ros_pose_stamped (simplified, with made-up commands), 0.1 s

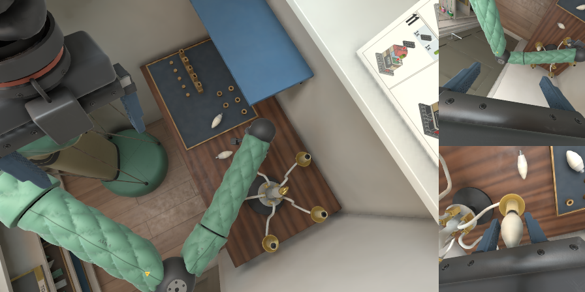R 781 -191 268, 0 -2 -100, -25 97 -2, 46. L 464 -317 933, -6 -28 -96, 83 51 -20, 110. Base. Camera 601 -400 1215, 5 24 -97, 99 -11 2
right_pose: {position: {x: 0.7808, y: -0.1914, z: 0.2677}, orientation: {x: -0.128, y: 0.992, z: -0.008, w: 0.001}}
right_gripper: {position: 0.0458}
left_pose: {position: {x: 0.4638, y: -0.3166, z: 0.9325}, orientation: {x: 0.472, y: 0.869, z: -0.139, w: 0.043}}
left_gripper: {position: 0.1100}
base: {forward: 0.0000, left: 0.0000, turn_left: 0.000}

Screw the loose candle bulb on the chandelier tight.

right_pose: {position: {x: 0.7812, y: -0.1912, z: 0.2678}, orientation: {x: -0.352, y: 0.936, z: -0.006, w: -0.002}}
left_pose: {position: {x: 0.4638, y: -0.3163, z: 0.9326}, orientation: {x: 0.472, y: 0.869, z: -0.140, w: 0.043}}
base: {forward: 0.0000, left: -0.0001, turn_left: 0.000}
